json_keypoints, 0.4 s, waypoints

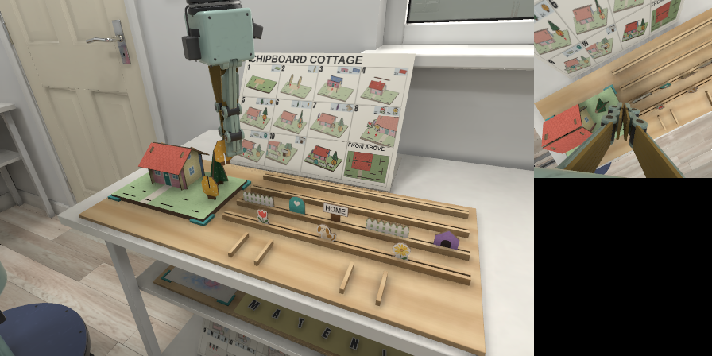R 408 -607 136, 0 0 -100, -58 -81 0, 2. Base. Camera -94 -961 382, 77 43 -47, 46 -89 -6
{"arm": {"points": [407.5, -606.3, 255.7, 414.4, -597.9, 135.7, 401.5, -615.8, 135.8]}, "base": [0.0, 0.0, 0.000]}

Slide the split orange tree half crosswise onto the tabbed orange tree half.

{"arm": {"points": [387.3, -567.8, 267.7, 388.2, -558.2, 147.7, 385.1, -578.0, 147.8]}, "base": [0.1, 0.1, 0.000]}
